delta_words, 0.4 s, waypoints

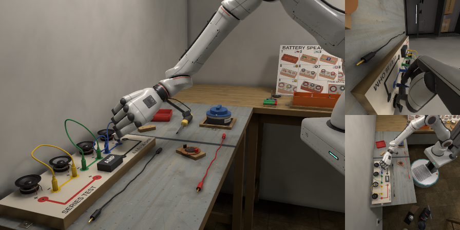R -195 375 998, -75 65 14, -25 -8 -96, 0, tips 24 52 155, 26 79 158, 9 64 89, -14 61 79, -32 59 72. Base. Camera 1232, -1 29 96, 100 2 0

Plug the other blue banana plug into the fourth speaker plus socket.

R right 0 tipaway 0 open 1t506531480i507471479m500500501r500500501l501500501
